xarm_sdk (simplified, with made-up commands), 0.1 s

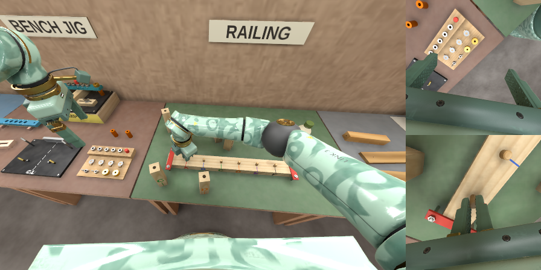R 431 65 878, 0 0 -100, -77 -63 0, 10. L 405 352 1105, -1 0 -100, -92 -40 1, 110. Base. Head -1 52. Camera 124 -2 1417, 62 -1 -78, -2 -100 0
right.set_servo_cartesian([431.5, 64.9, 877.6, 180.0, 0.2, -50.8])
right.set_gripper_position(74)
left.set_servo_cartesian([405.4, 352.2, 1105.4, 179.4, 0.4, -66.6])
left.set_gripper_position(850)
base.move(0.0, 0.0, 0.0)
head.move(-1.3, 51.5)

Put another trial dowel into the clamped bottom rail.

right.set_servo_cartesian([431.8, 64.1, 861.1, 179.9, 0.1, -50.8])
right.set_gripper_position(0)
left.set_servo_cartesian([406.0, 352.1, 1105.2, 179.3, 0.4, -66.6])
